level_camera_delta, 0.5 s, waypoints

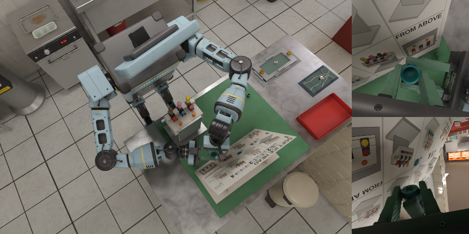R 119 1042 221, 99 0 -10, 10 0 99, 31. L 119 1029 222, -3 96 -27, -100 0 10, 31. Base. Camera 1180, -6 93 38, 100 6 0

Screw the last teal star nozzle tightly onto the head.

R500499499500500500469 L501500500500500500514 B500500500
